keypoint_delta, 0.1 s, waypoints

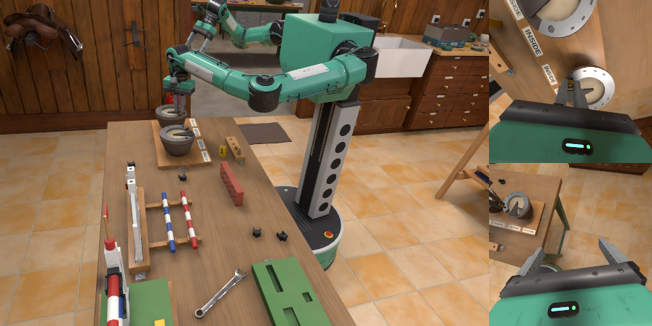R -195 432 1612, -44 82 -36, -63 0 77, 110. L -206 570 1232, 0 100 0, -98 0 22, 12. Base. Camera 698, 5 55 84, 100 -9 0

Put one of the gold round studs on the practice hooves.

R500500500 L499505500512501497489500502 B500500500
